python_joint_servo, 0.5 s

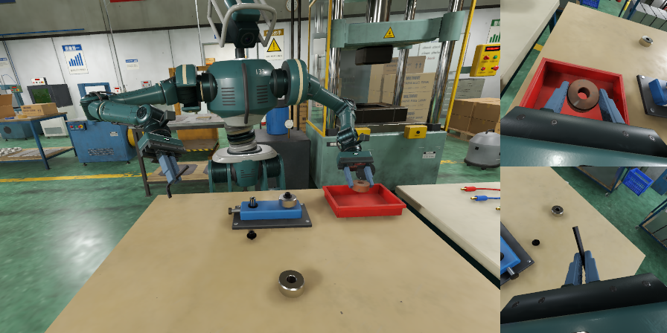R joints 67 73 -77 125 -131 45 -170, 500 -236 205, 70 30 -65, 65 -65 40, 7. L joints -40 58 9 128 -159 30 36, 393 340 75, 80 -15 -59, -18 -98 1, 55. Torso joints 474. Base. Camera 1091 -115 434, -93 11 -34, 14 99 -5
right.servo_j([1.171, 1.278, -1.338, 2.182, -2.284, 0.782, -2.963])
right.gripper.move(0.007)
left.servo_j([-0.707, 1.014, 0.158, 2.234, -2.781, 0.520, 0.622])
left.gripper.move(0.055)
torso.move(0.474)
base.move(0.000, 0.000, 0.000)

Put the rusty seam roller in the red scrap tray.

right.servo_j([1.170, 1.279, -1.338, 2.182, -2.287, 0.780, -2.962])
right.gripper.move(0.000)
left.servo_j([-0.722, 0.953, 0.167, 2.215, -2.752, 0.496, 0.532])
left.gripper.move(0.045)
torso.move(0.475)
